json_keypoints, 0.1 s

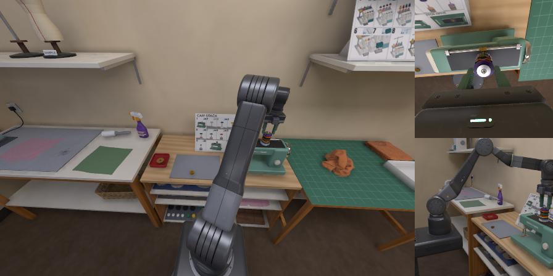R 613 -314 299, 0 0 -100, 1 -100 0, 48. Base. Camera -81 4 776, 79 5 -62, 7 -100 0
{"arm": {"points": [613.2, -313.8, 419.2, 612.3, -279.7, 299.3, 613.1, -347.4, 299.1]}, "base": [0.0, 0.0, 0.000]}

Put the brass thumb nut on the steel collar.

{"arm": {"points": [613.0, -311.5, 438.2, 612.2, -279.7, 318.1, 613.0, -343.4, 318.2]}}
